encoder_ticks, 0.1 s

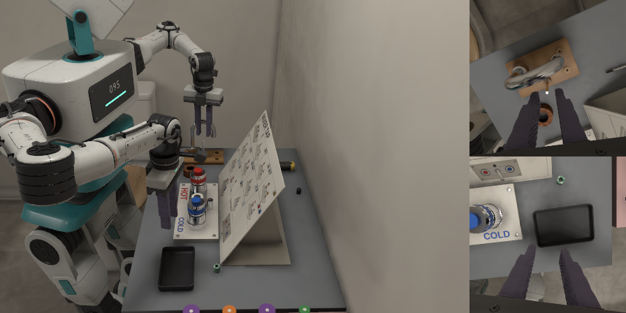R joints 104 41 -105 125 95 -80 78, 351 -139 149, 0 0 -100, 7 -100 0, 37. L joints 100 95 -104 142 -93 88 -39, 261 346 131, -1 0 -100, 100 7 -1, 24. Torso joints 382. Base. Camera 723 -858 840, -23 81 -53, 96 29 3
3228,2513,857,3469,3134,1142,2936,37,3187,3130,865,3662,985,3054,1606,24,382,0,0,2048

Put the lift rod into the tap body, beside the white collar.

3228,2513,857,3469,3135,1142,2936,37,3181,3130,860,3662,977,3047,1605,24,382,0,0,2048
